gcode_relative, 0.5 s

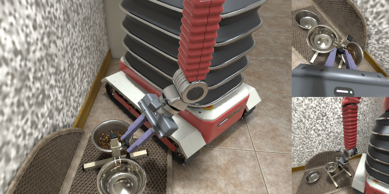R 204 -430 243, -31 -56 -77, -95 14 28, 33. Camera 587 -665 819, -59 47 -65, 63 78 -1

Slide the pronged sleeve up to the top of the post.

G91 G1 X0.1 Y-0.1 Z0.4 A9.6 B16.1 C8.0 S30.2
